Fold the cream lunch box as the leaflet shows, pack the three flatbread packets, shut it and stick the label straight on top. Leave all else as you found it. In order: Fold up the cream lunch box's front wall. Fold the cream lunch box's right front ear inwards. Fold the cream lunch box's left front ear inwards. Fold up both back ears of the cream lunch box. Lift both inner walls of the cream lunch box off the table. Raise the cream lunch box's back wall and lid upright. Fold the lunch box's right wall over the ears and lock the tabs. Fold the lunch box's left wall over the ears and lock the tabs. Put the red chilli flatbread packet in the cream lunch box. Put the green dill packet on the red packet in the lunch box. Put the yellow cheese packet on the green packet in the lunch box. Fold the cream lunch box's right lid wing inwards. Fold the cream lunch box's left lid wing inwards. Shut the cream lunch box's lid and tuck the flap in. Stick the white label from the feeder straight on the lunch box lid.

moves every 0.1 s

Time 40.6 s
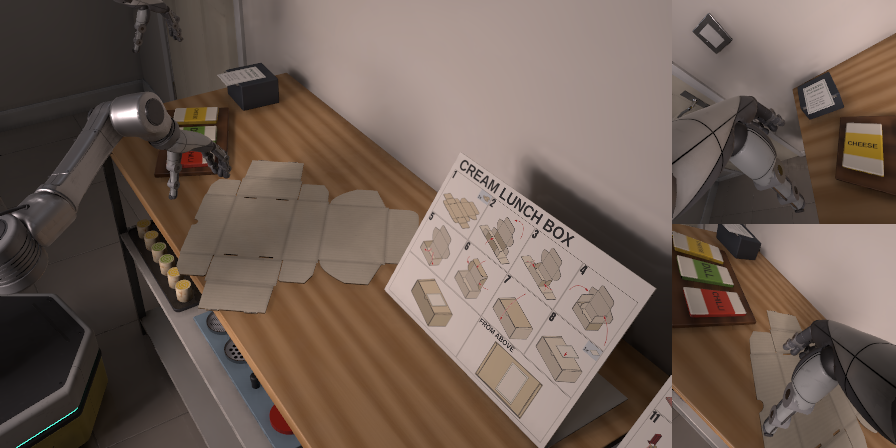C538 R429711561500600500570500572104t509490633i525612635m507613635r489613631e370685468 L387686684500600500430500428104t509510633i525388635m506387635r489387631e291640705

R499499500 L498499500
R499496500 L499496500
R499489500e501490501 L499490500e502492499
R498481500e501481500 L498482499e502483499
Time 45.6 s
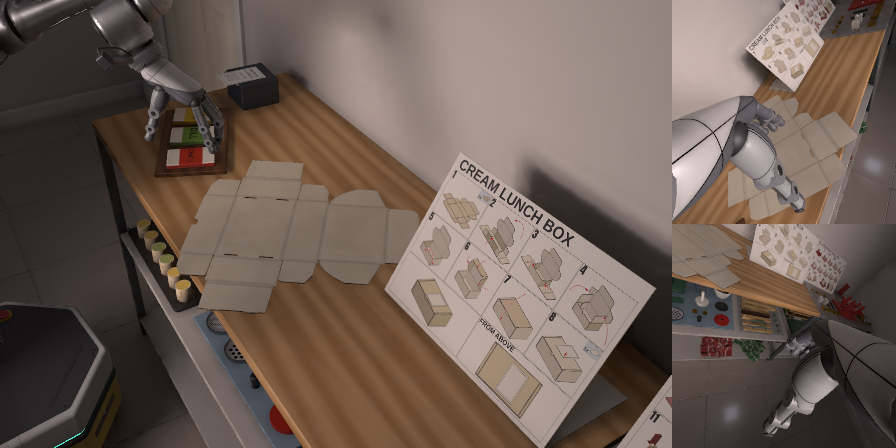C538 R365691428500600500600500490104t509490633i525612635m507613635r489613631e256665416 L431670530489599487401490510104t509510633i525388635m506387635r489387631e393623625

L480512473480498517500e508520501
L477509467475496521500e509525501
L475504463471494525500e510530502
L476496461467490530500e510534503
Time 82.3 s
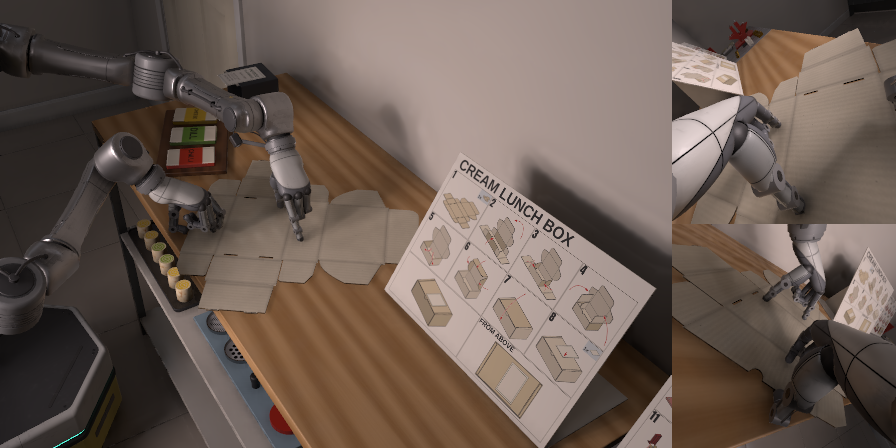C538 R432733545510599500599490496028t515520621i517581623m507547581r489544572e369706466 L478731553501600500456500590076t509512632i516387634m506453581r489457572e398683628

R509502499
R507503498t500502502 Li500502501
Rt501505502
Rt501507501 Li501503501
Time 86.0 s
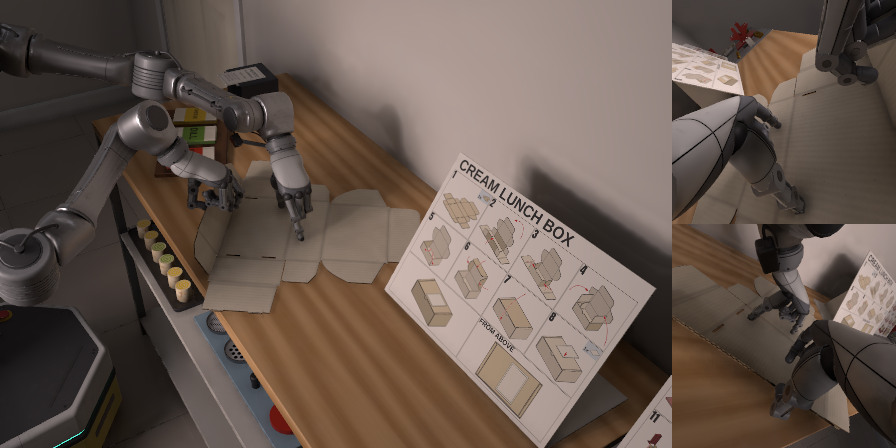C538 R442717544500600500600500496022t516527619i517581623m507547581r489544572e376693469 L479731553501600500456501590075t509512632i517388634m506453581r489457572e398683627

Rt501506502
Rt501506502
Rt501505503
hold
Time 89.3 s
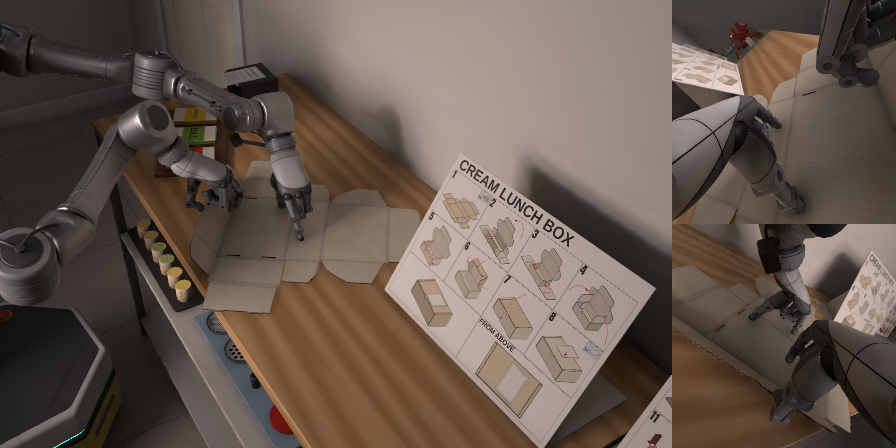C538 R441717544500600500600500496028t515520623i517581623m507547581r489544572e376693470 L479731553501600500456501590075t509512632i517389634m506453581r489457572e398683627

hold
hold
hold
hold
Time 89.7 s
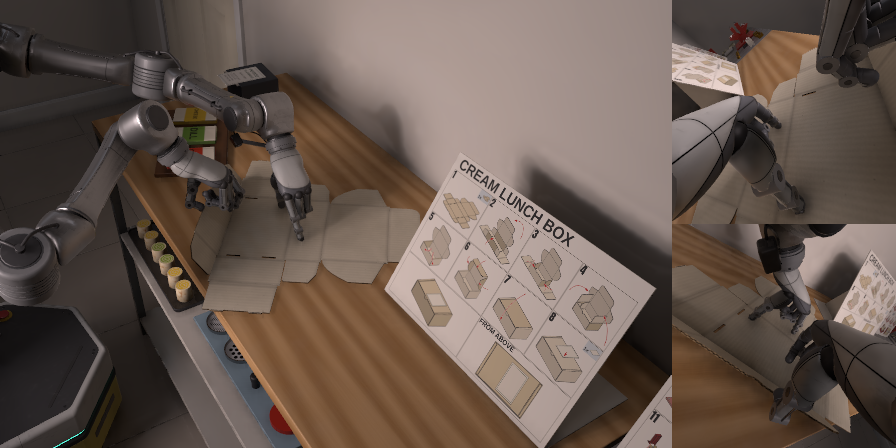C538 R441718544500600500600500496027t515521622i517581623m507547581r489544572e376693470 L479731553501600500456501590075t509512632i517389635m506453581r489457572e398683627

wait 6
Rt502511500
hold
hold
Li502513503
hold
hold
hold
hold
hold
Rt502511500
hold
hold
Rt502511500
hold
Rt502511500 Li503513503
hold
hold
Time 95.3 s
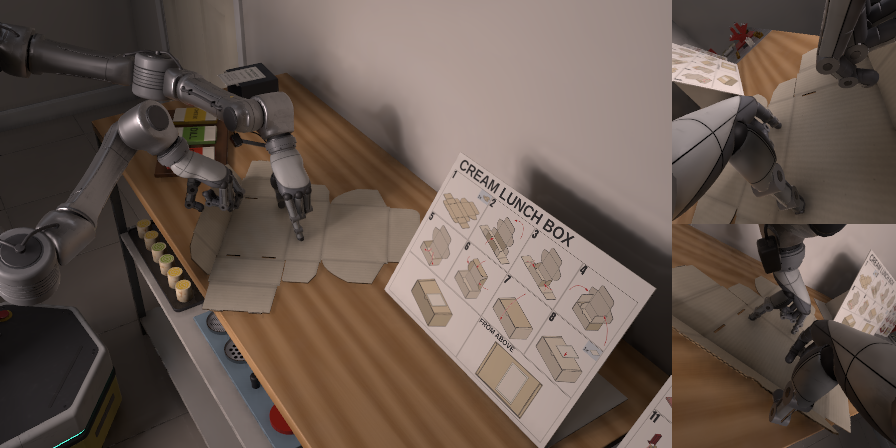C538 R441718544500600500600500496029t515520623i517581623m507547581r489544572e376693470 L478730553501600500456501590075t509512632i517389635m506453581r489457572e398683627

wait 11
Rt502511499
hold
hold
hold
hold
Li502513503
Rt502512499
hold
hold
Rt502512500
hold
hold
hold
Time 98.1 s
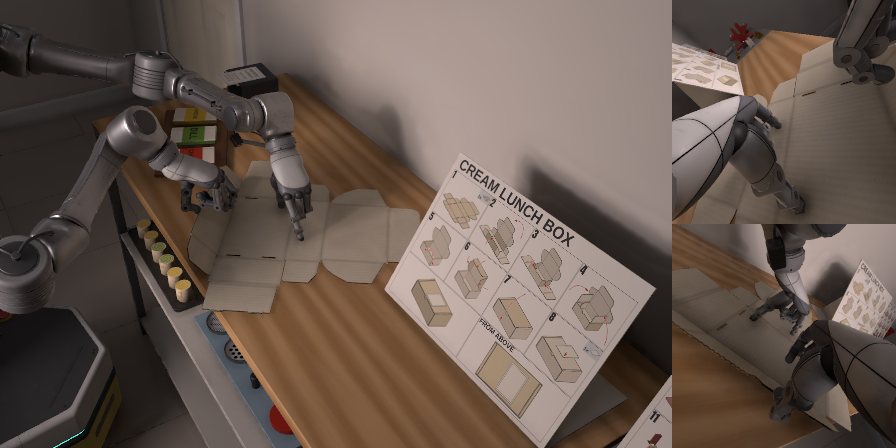C538 R438719544509600499600491497024t515524622i517581623m507547581r489544572e374695467 L478730553501600500456501590075t509512632i516389634m506453581r489457572e398683627

R484511499500500491500
R485513500500500494500t501506500 L497515502
R487515500500500496500t501503500
R493515500t500498500
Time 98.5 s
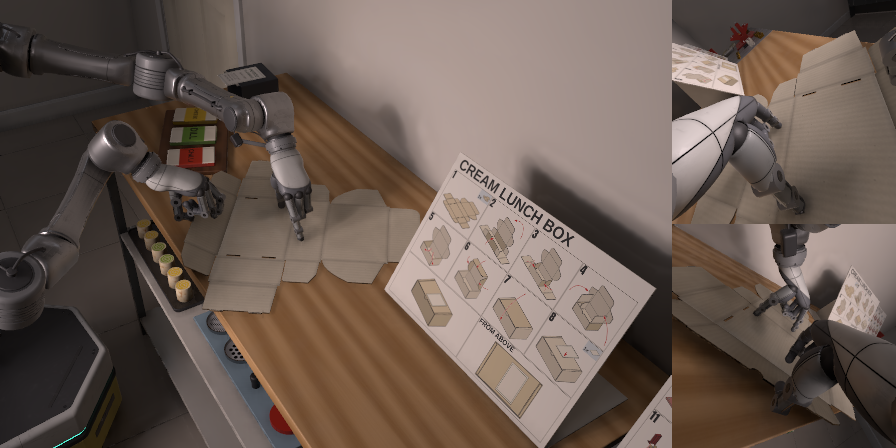C538 R433724544517598500598483497018t516530622i517581623m507547581r489544572e370701464 L479730553501600499456501590075t509512632i517389634m506453581r489457572e398683628

R498512500500500499500t499492500
R506506500499500498500t498490500 Li502513503
R511499499499500496500t499491500
R512490499500500492500t499493501
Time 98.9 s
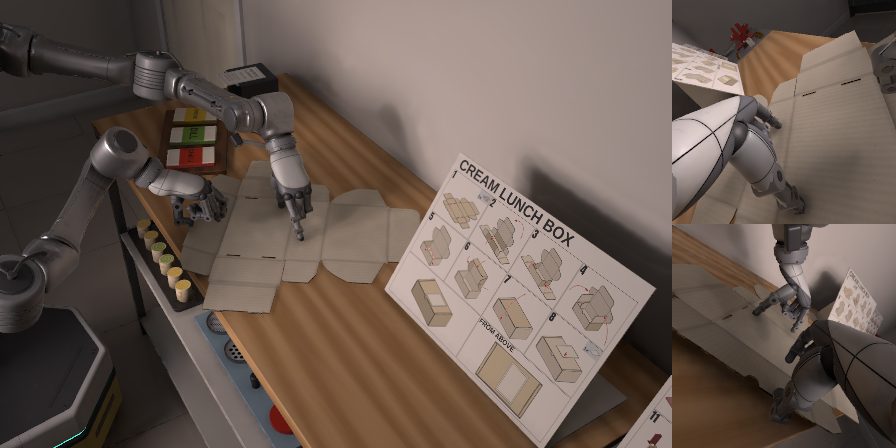C538 R436725544522598499598478497028t515520622i517581623m507547581r489544572e369703464 L479730553501600499456501590075t509512632i517389634m506453581r489457572e398683628

R511485499500500489500
R514484499500500487500t500500501
R518485499499500485500t500502500e500498497
R522488498499500484500e499499497
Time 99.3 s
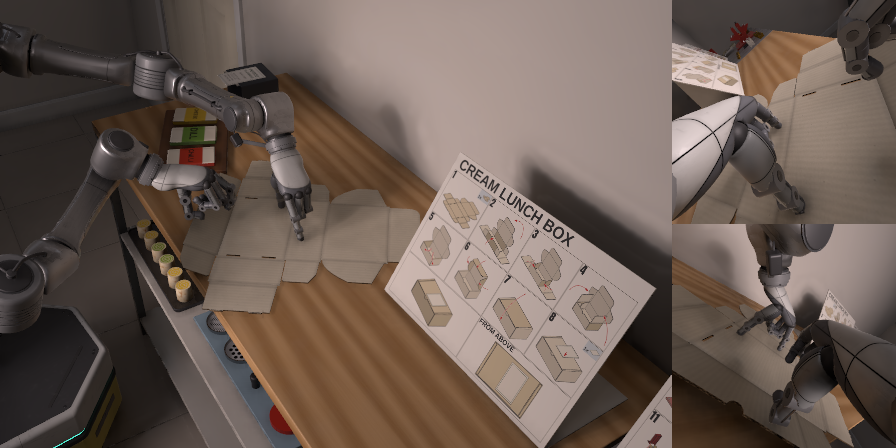C538 R443718543541591498591459498029t515519623i517581623m507547581r489544572e369702463 L479730553501600499456501590075t509512632i517389634m506453581r489457572e398683628

R526491498500500485500i500498500e499501499
R529498497500500489500t501504499i501495500
R530505497500500493500t501505500
R528514497500499499500t501508500i500495500
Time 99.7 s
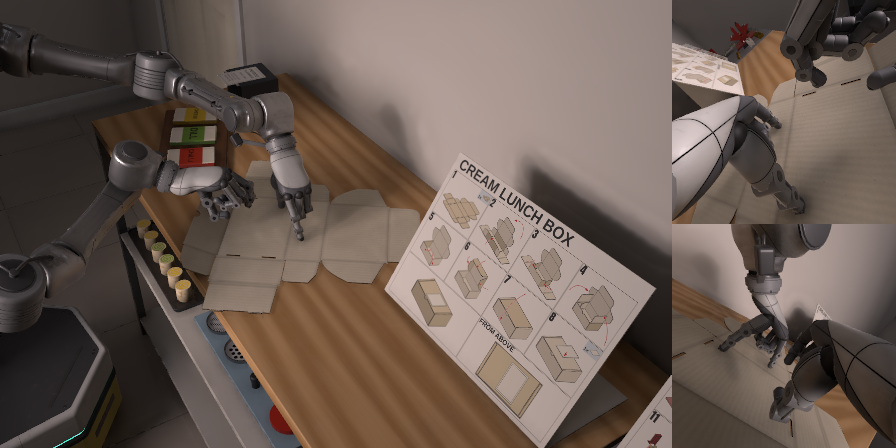C538 R455718542552585498585448498022t515524622i517576623m507547581r489544572e370702464 L479730553501600499456501590075t509512632i517389634m506453581r489457572e398683628

R523522498501499504500t500504500i500495500
R518528498501500507500t501504500e502503506 Li501513503
R512529499501500507500t500503499i500497499m500500499r500500499e502504507
R507519499t501509498i502491497m500500497r500500497e500504504
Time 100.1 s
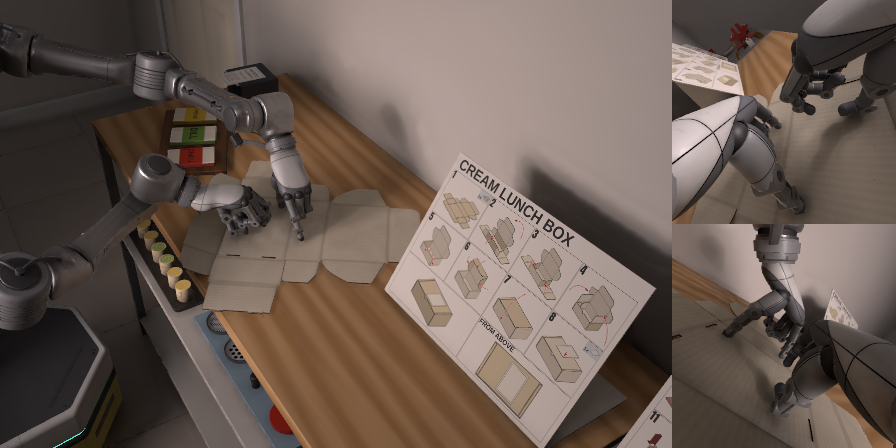C538 R462729541544590499590456498015t516529622i518572623m507547580r489544571e370704467 L479730553501600499456501590075t509512632i516389634m506453581r489457572e398683628

R501506500500500501500t500498500i500503500m500499500r500499500e500501501
R494488501t499492501i499508501m500500501r500500501
R488475502500500501500t499495501i499505502
R483470503500500502500t499496501i499503501
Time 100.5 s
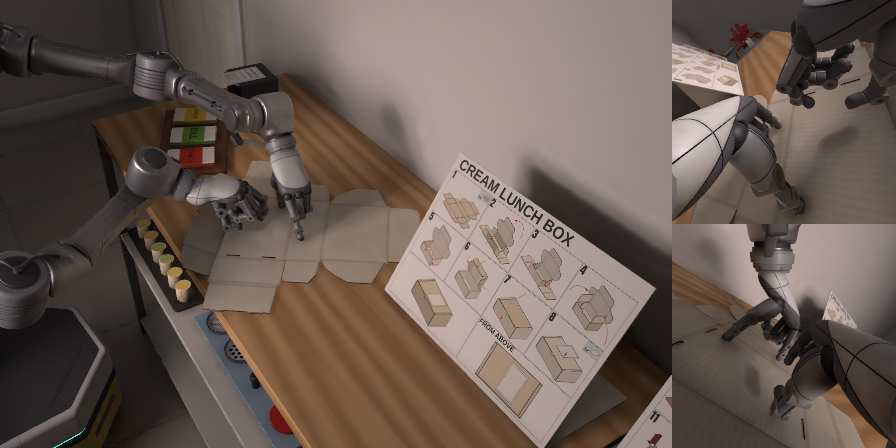C538 R459723542544590499590456498020t516525622i517576624m507547580r489544571e371702466 L478730553501600499456501590075t509512632i516389634m506453581r489457572e398683628

R479472503500500504500t499496500i499504500
R475475504500500507500t499492501i499508501e505483496 Li502513503
R475478504500500508500i499507501
R484486503500500506500
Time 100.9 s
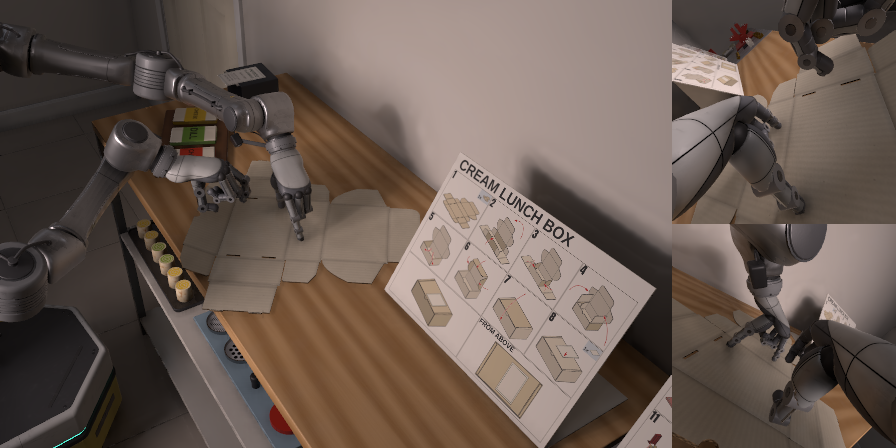C538 R448713543537593499593463498031t514519623i516583625m507547580r489544571e372696464 L478730553501600499456501590075t509512632i516389634m506453581r489457572e398683628

hold
hold
R500500501
hold
hold
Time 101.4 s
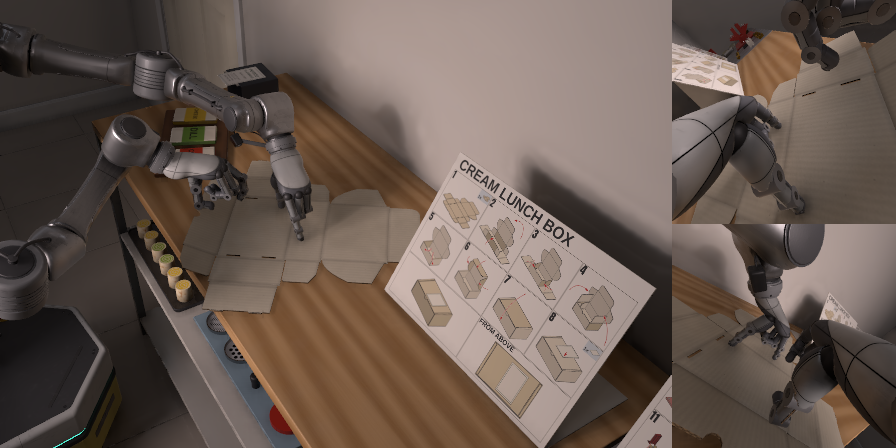C538 R448712543535594499594465498032t514518623i516584625m507547580r489544571e373695464 L479730553501600499456501590075t509512632i517389634m506453581r489457572e398683628

hold
hold
hold
hold
hold
hold
hold
hold
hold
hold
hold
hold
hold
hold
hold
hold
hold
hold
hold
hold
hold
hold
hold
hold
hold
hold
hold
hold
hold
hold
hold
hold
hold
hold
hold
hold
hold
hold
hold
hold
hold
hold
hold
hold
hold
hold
Li503513503
hold
hold
hold
Li502513503
hold
hold
hold
hold
hold
hold
hold
hold
hold
hold
hold
hold
hold
hold
Li501513503
hold
hold
hold
hold
hold
hold
Li502513503
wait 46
Li503513503
hold
hold
hold
Li502513503
hold
hold
hold
hold
hold
hold
hold
hold
hold
hold
hold
hold
hold
hold
hold
Li501513503
hold
hold
hold
hold
hold
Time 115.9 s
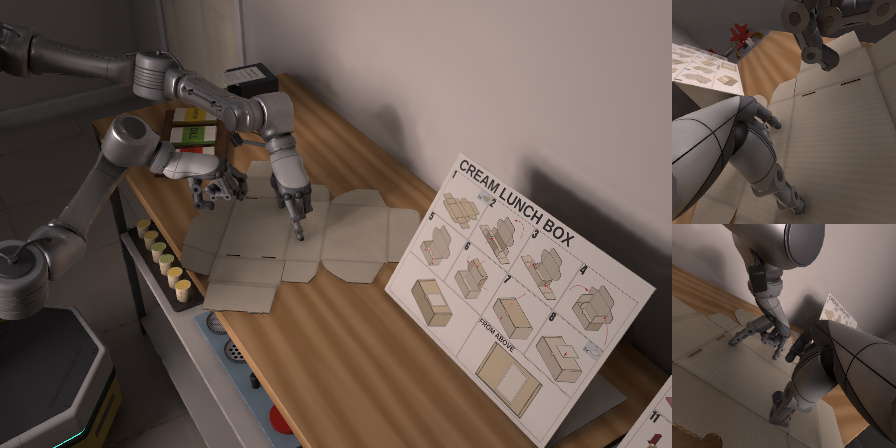C538 R448712543535594499594465498032t514518623i516584625m507547580r489544571e373695464 L478730553501600499456501590075t509512632i516389634m506453581r489457572e398683628

Li502513503
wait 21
R487506501500500504500t500503499i500498499
R475512502500500508500
R471516502500500509500t501510498i502491498m500500497r500500498
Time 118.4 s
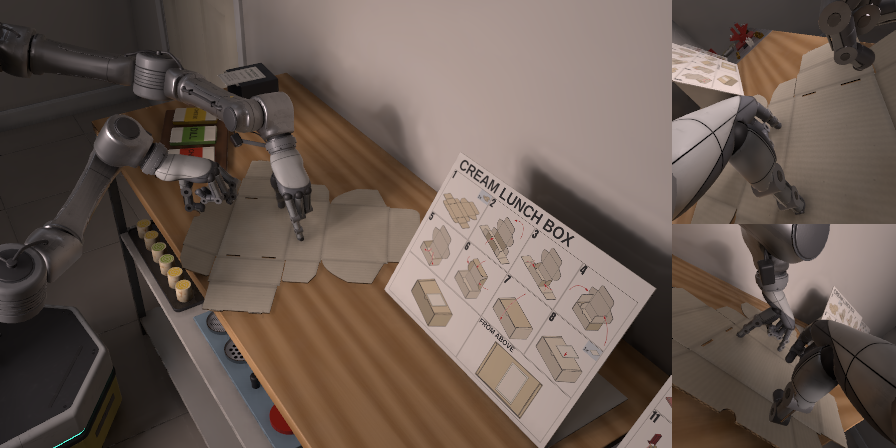C538 R441715544529596499596471498028t515521622i516582624m507547580r489544571e372697464 L478730553501600499456501590075t509512632i516389634m506453581r489457572e398683628

R474518502500500509500t500501499i500499499m500499500r500499500e497506499
R479520502500500508500t500505499i501494498m500500499r500500499e497506499
R485521502500500507500t499496500i499503500m500500502r500500501
R492521501
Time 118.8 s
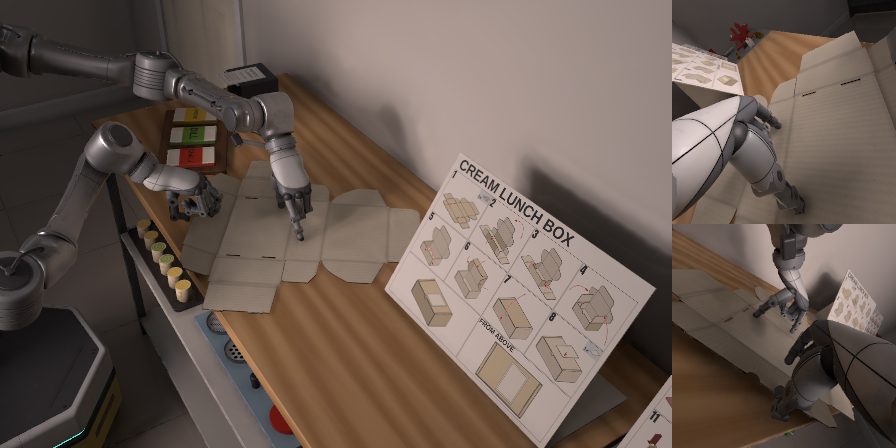C538 R432724544519598500598481497023t515523622i517578623m507547580r489543571e370700463 L478730553501600499456501590075t509512632i516389634m506453581r489457572e398683628

R499519500m500500501
R507511499
R511502499500500498500
R511493500500500495500
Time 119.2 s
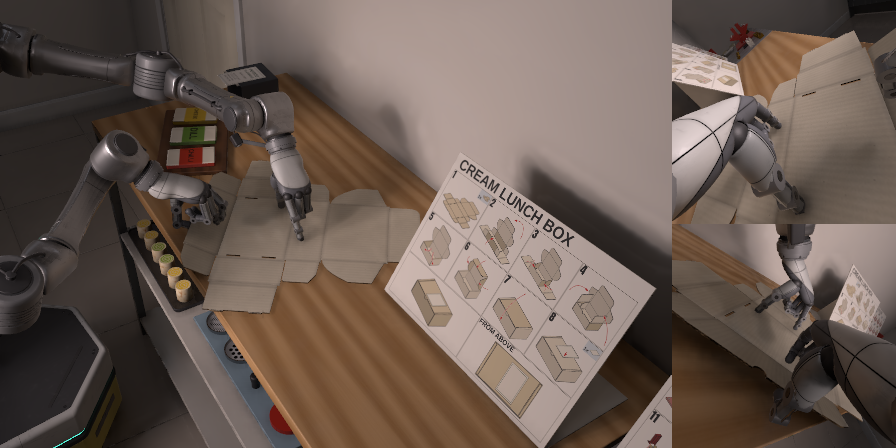C538 R435727544520598500598480498028t515520622i517580623m507547580r489544571e369702463 L478730553501600499456501590075t509512632i516389634m506453581r489457572e398683628

R510489500500500493500
R510487499499500491500
R510487499499500489500t500501501
R512487499500500489500e500497498
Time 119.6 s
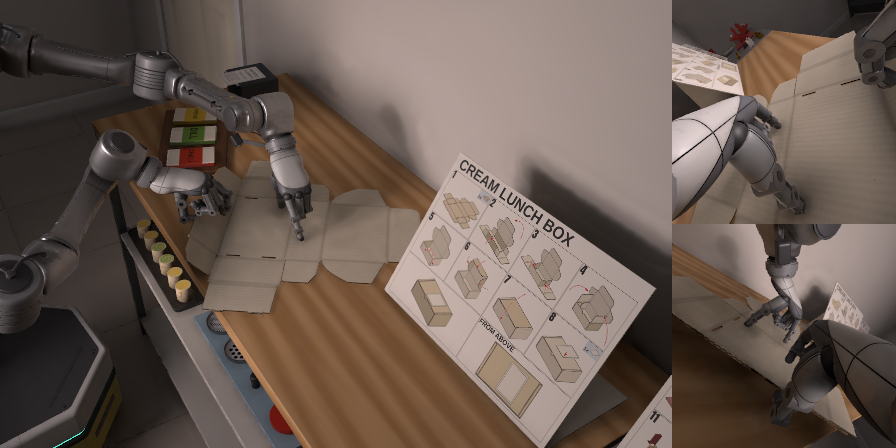C538 R439722544534594499594466498029t514519622i517580623m507547580r489544571e369702463 L478730553501600499456501590075t509512632i516389634m506453581r489457572e398683628

R513488499500500489500t500502500
R509492499500500493500t501503500
hold
Rt501505500
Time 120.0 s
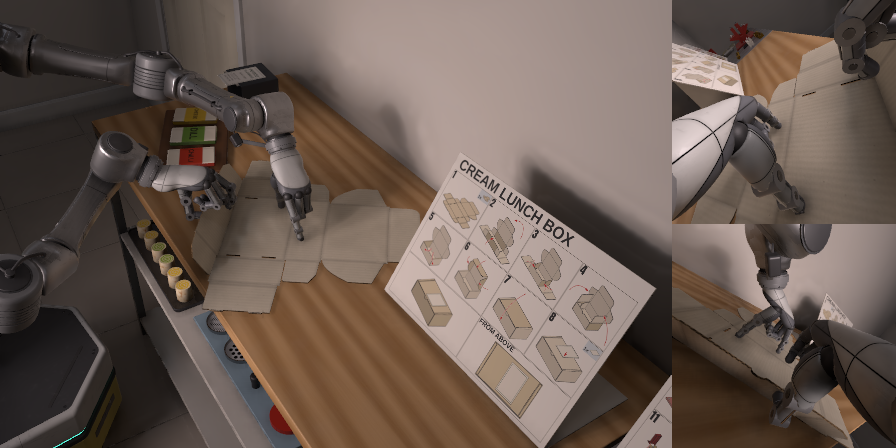C538 R442719543541591499591459498030t514518623i517580623m507547580r489544571e369701462 L478730553501600499456501590075t509512632i516389634m506453581r489457572e398683628

hold
Rt501506499
Rt501506499
hold
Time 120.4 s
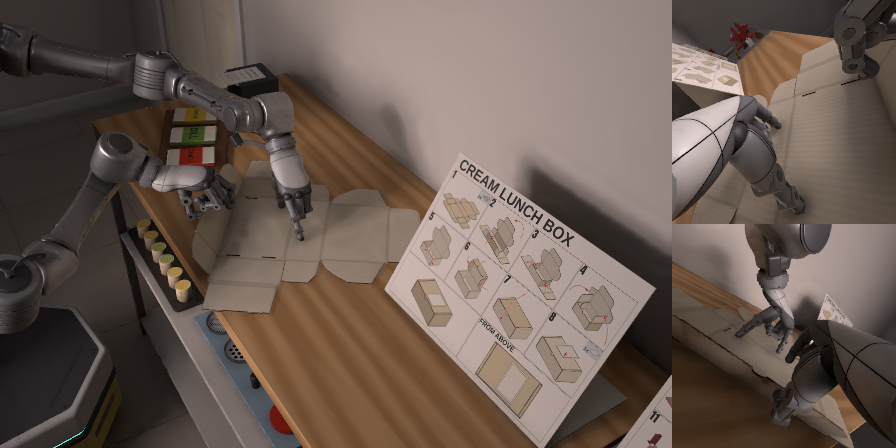C538 R442719543541591499591459498028t515520622i517580623m507547580r489544571e369701462 L478730553501600499456501590075t509512632i516389634m506453581r489457572e398683628

hold
Rt501505499 Li503513503
hold
hold
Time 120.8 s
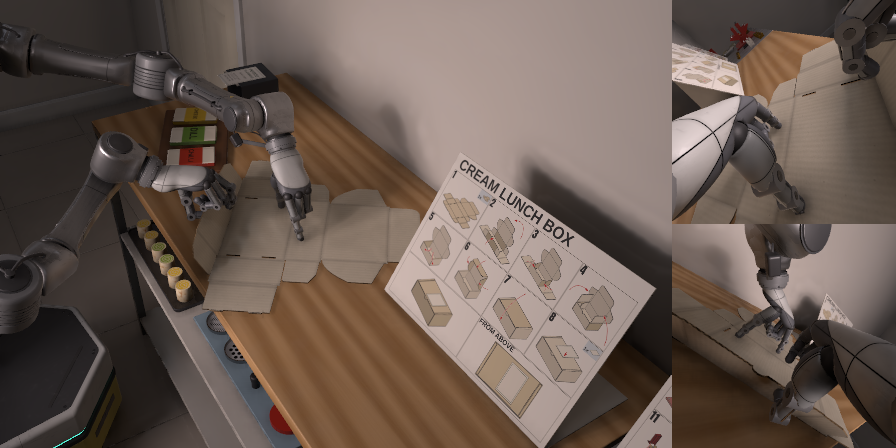C538 R442719543541591499591459498027t515521622i517580623m507547580r489544571e369701462 L479730553501600499456501590075t509512632i517389634m506453581r489457572e398683628

hold
Li502513503
hold
hold
Rt501504500
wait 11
Rt501503500
hold
hold
hold
hold
hold
hold
hold
Li501513503
hold
hold
hold
hold
R512497499500500494500 Li502513503
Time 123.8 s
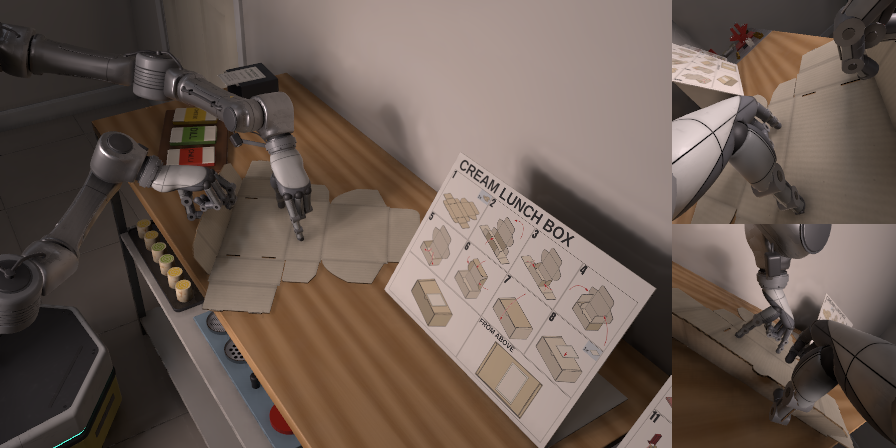C538 R443719543542591499591458498027t515521622i517580623m507547580r489544571e369701462 L478730553501600499456501590075t509512632i516389634m506453581r489457572e398683628

R523494498500500489500t500501500i500499501
R529497498499500490500t500501500i500496501e502500503
R531504497499500494500t501506499i501495499m500500499r500500499e503499504
R530513497500500499500t501511498i501492497m500500497r500500497e503500505
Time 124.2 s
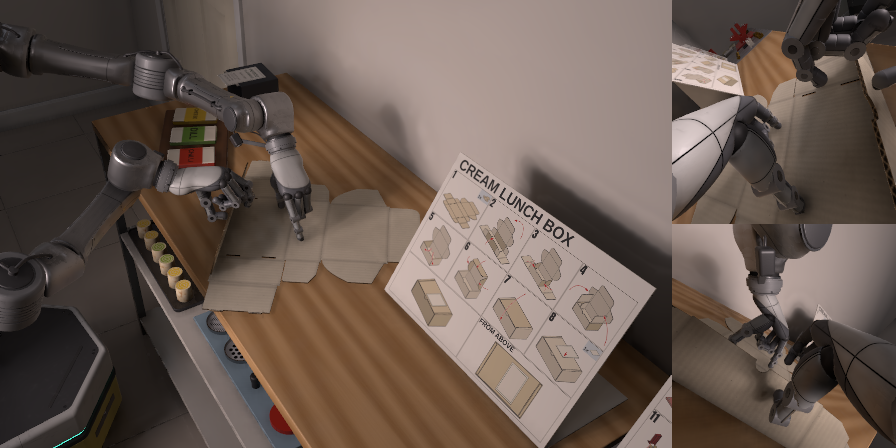C538 R455718542552585498585448498026t515520622i517576623m507547580r489544571e370701464 L478730553501600499456501590075t509512632i516389634m506453581r489457572e398683628

R525522497501500504500t500507499i500498498m500500497
R519528497501500506500t500507500i500498500m500500497
R514530498500500506500t500506500i500498500r500500499
R511528498500500505500t500506502i500496500r500501499
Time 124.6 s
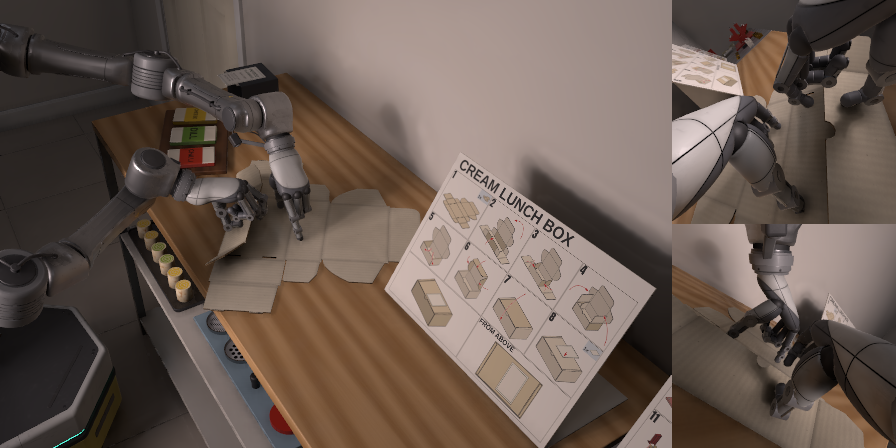C538 R460724542545589499589455498016t516528618i518572622m507547576r489544568e371702466 L478730553502600500456501590074t509511632i515390634m506453581r489457572e398683628

R508521499t500505502m500500499
R504508500t499500503i500501500m500500501e501500501
R498494501t499497504i499504501m500500502r500499502e502494498 Li504512503
R489483502499501501500t498491504i498510502m500500504r500499504
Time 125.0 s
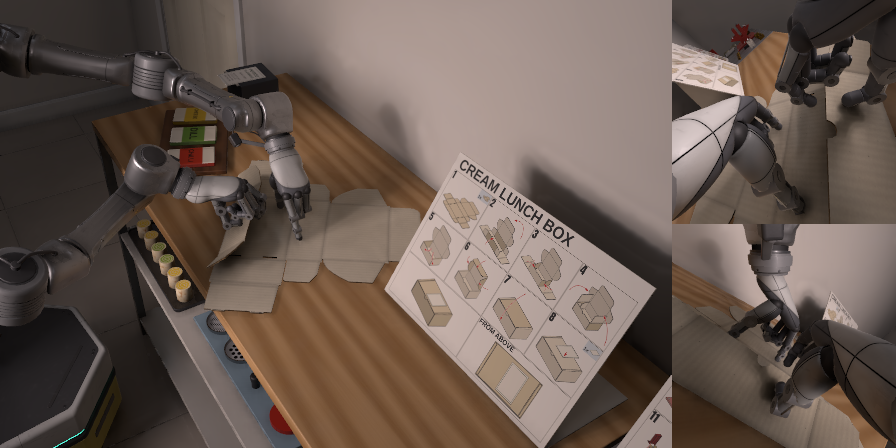C538 R459722542543590499590457498016t516528621i518573622m507547577r489544569e371700465 L478730553501600498456502590074t509512632i517392635m506453581r489457572e398683628

R480476504500501503500t498488503i499512502
R474475504500501506500t498488503i499509502m500500502
R474478504500500508500t498491502
R483486503499500506500 Li501510502
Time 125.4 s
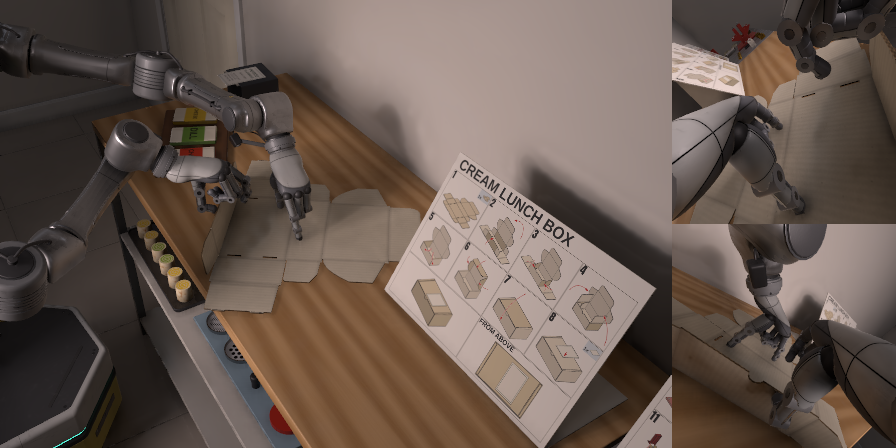C538 R448713543536593500593464497035t514515624i516584625m507547580r489543571e373696464 L478730553501600498455502589074t509512632i518392635m506453581r489457572e398683629

Rt500501500
hold
Rt501503499 Li501510502
Rt501503499
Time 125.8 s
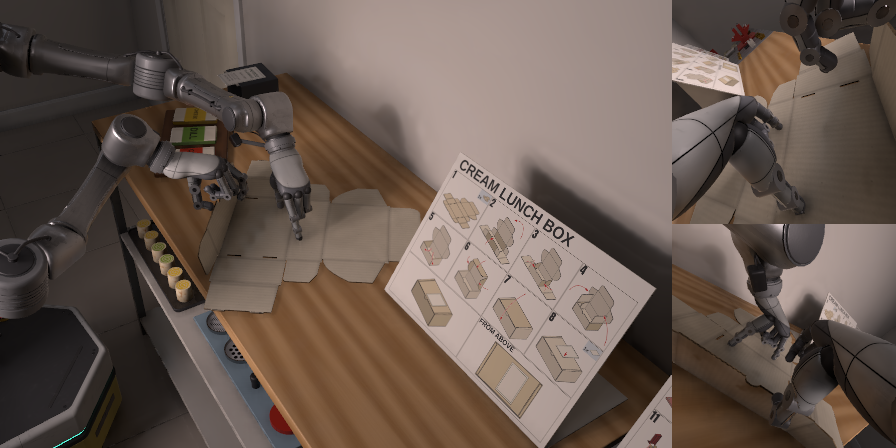C538 R448712543535594498594465497033t514516624i516584625m507547580r489543571e373695464 L478730553501600498456502590074t509512632i517392635m506453581r489457572e398683629

hold
Li500510502
R501501501
hold
Rt500502500
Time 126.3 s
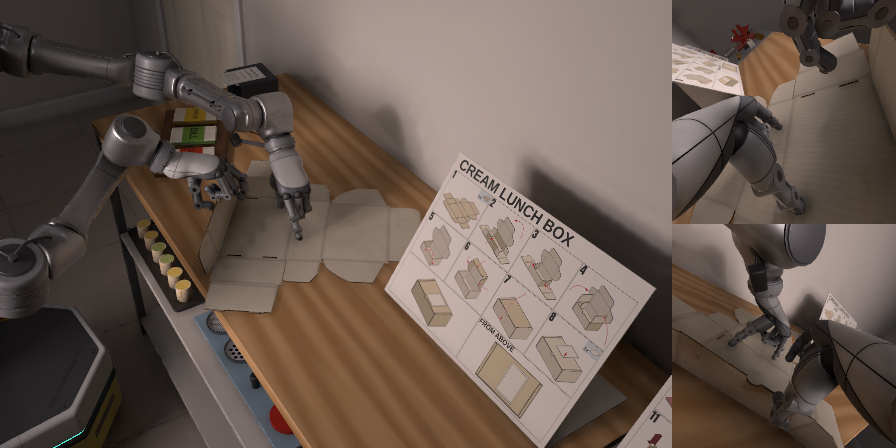C538 R448713543535594498594465498032t514517623i516584625m507547580r489543571e373695464 L478730553501600498456502590074t509512632i517392635m506453581r489457572e398683629

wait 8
Rt500500499
hold
hold
hold
Rt500500501
hold
hold
hold
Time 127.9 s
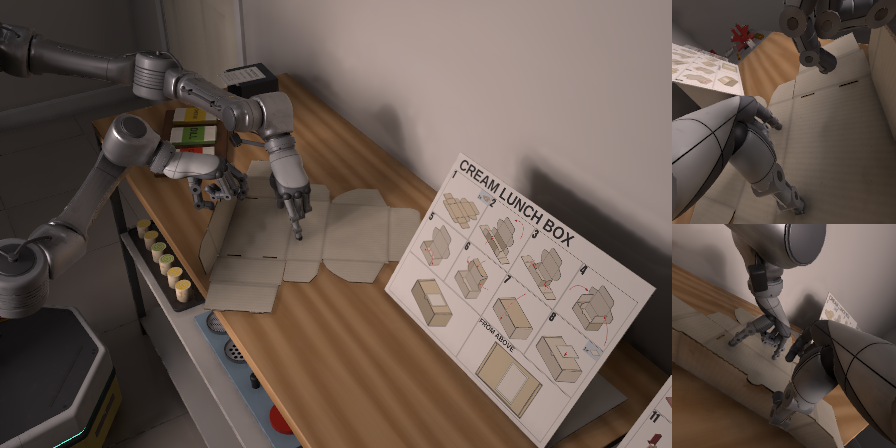C538 R448713543535594498594465498032t514518623i516584625m507547580r489543571e373695464 L478730553501600498456502590074t509512632i516392635m506453581r489457572e398683629

hold
hold
hold
hold
Li500510502
hold
hold
hold
hold
hold
hold
hold
hold
hold
hold
hold
hold
hold
hold
hold
Li501510502
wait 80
Li500510502
hold
R498501498t500498502i500502502e499497496 L499513503
R487501486500499500500t499495504i500505505 L498502503
R475501472t498492507i500508508 L494491504t501490503e500493508
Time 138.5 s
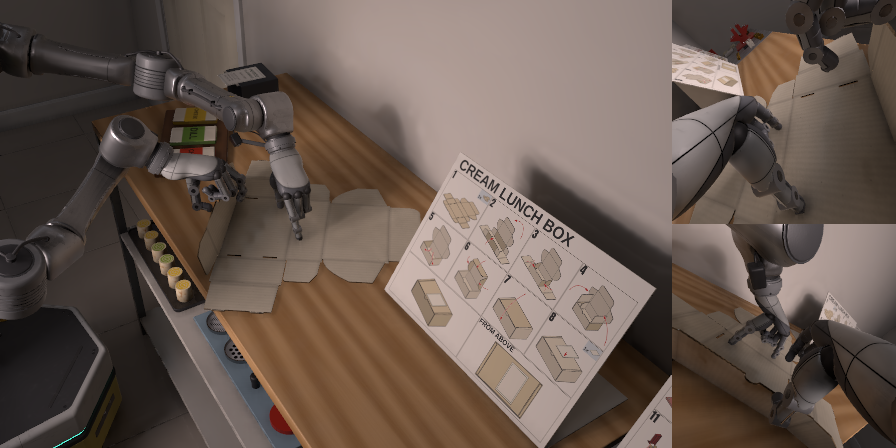C538 R446713541535594499594465498035t514516625i516587627m507547580r489543571e372694461 L478730553500600499456501590073t509511632i516392635m506453581r489457572e398683629

R467500465501499500500t498493506 L478485506501498500500t501489503i500509502r500500499e499496527
R464499465500498500500t499495504 L461484510501496500500t500482503i500513502m500500497r500500497
R464499466t500499502 L450488514500495500500t501475501i501520500r500500497
R466500466500499501500t500501500 L452493514500495501500t499506498i500492498m500501500r500500501
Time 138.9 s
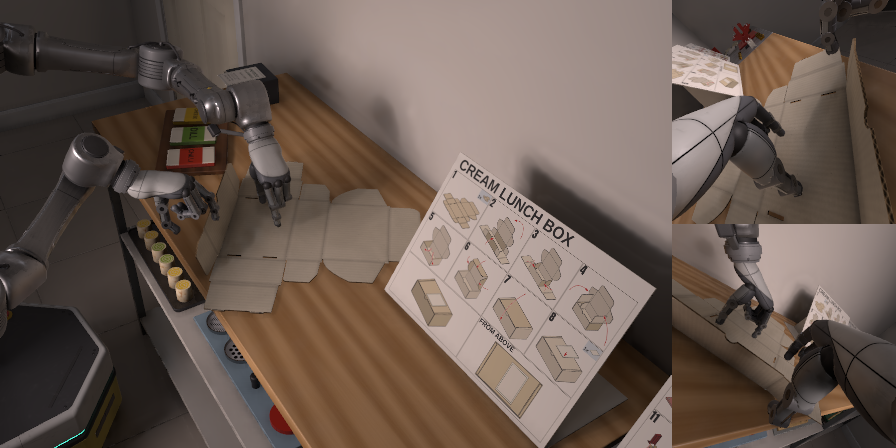C538 R432713527535594500594465500045t512509632i516593633m507547580r489543571e360695445 L465725557501600500452501588044t512491636i517410638m506453578r489457569e396683645

R470503467500499501500t500501500e466494465 L468504509t498511498i500486498m500500502r500500502
R474507470 L485513503t498516498i500482498m500500502
R484515481t500499500 L495519500500500501500i500495499
R495522493 L498519501
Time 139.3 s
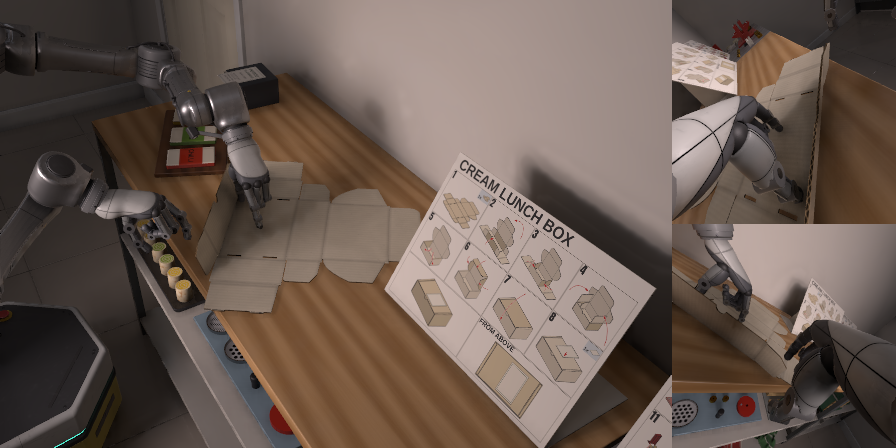C538 R422716515535594500594465501044t512510632i516593633m507547580r489543571e347694434 L456729558501600500449500586062t510502634i517396636m506453580r489457571e393688652

R501526499 L499512502
R503526500 L499509502
R502517500500499500500
R501506501
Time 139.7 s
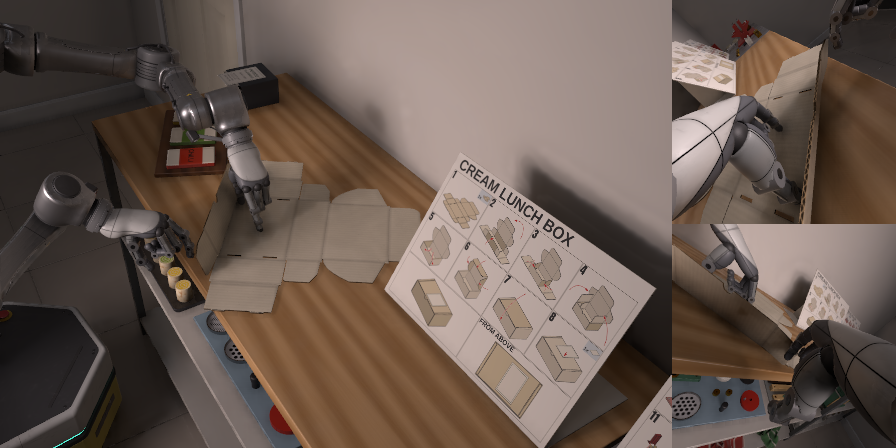C538 R422726514535594500594465501045t512509632i516593633m507547580r489543571e344700434 L456730558501600500449501586063t510504634i516396636m506453580r489457571e393688652

Lt500499500
R500500501 Li500499500
R502500500
R514500499
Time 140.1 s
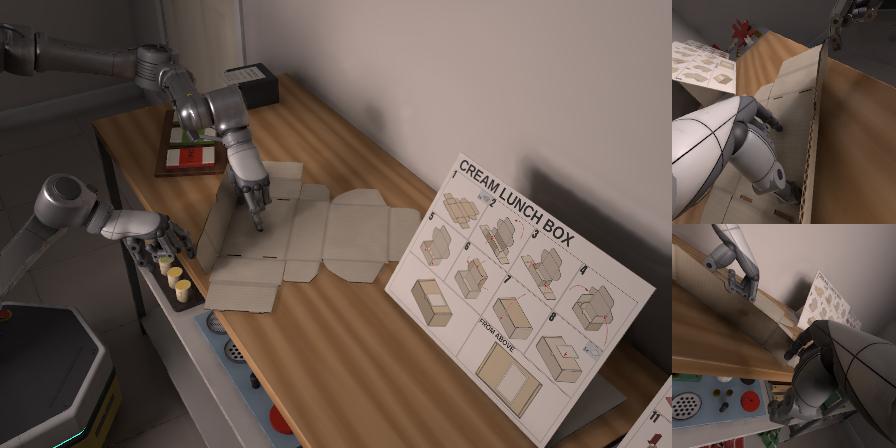C538 R423726514535594500594465502045t512509632i516593633m507547580r489543571e344700434 L456730558501600500449501586063t510503634i516395636m506453580r489457571e393688652

R526500499t500501499i500499499e512495506
R532500501500501501500t500505500i500496500r500500499e517494510 Lt500499500
R532499502500502502500t501510499i501491499m500500497r500500497e519495513
R529499506500502502500t501520498i501481498e520496515 Lt500498500
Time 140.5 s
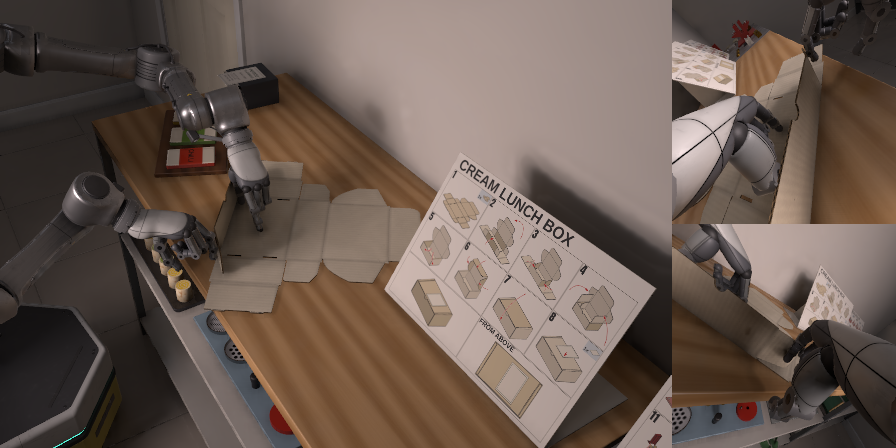C538 R436726515533595500595467500034t513516631i517584633m507547579r489543570e350698438 L456730558501600500449501586063t510504633i516395636m506453580r489457571e393688652

R524500508500501503500t501520496i502482496m500500496r500500497 Li500499499
R520500511500501503500t501524493i502478494m500500497r500500497
R517500512500502504500t500518494i502485495m500500497r500500497
R515500515500502505500t498485499i499509494m500499504r500500504
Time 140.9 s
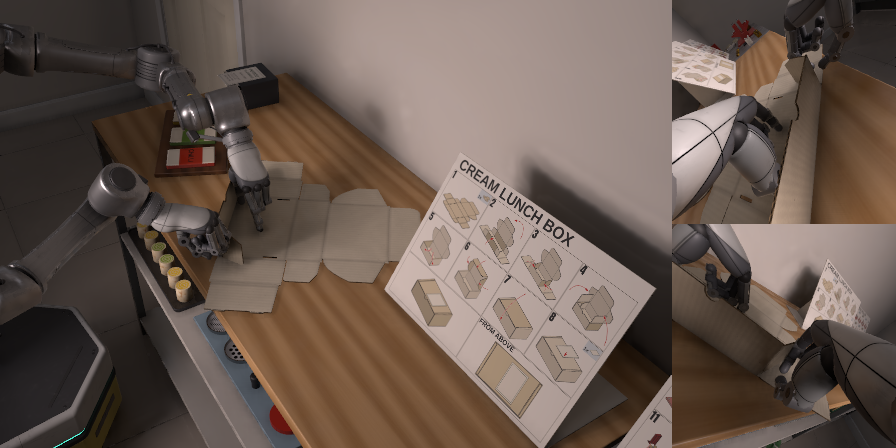C538 R444727519527596499596473498000t518541625i519560626m507547574r489543566e357697444 L456730558501600500449500586064t510504633i516395635m506453580r489457571e393688652

R514498518500502505500t498487498i498517495m500500506
R511498519500503505500t498485498i497523495 Lt500497501
R509498518500503505500t499490499i499510498
R506497516500502504500t499491500i500501501 Li500500501
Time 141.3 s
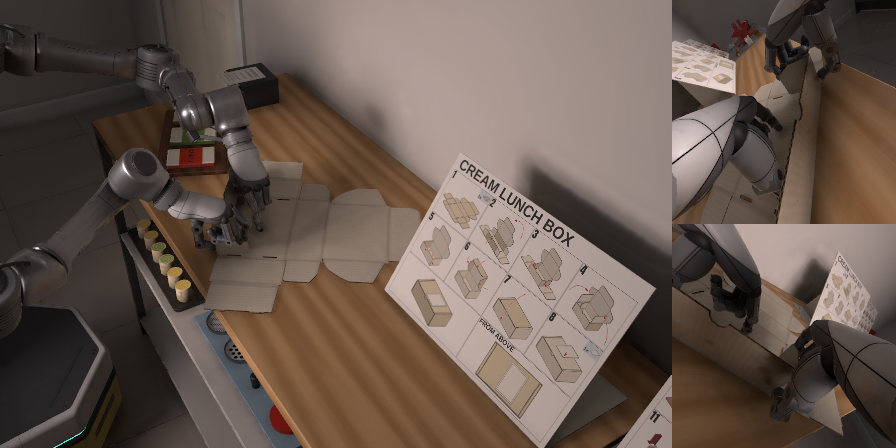C538 R449726526520598499598480494028t514520625i517582621m507547581r489543571e365696453 L456730558500600500449500586063t510503634i516395635m506453580r489457571e393688651

R503497515500501504500t499493501i500496502
R501498514500500503500
R500498513500500503500i500496501 Lt501497500i500499500
R499498511500501503500i500496500
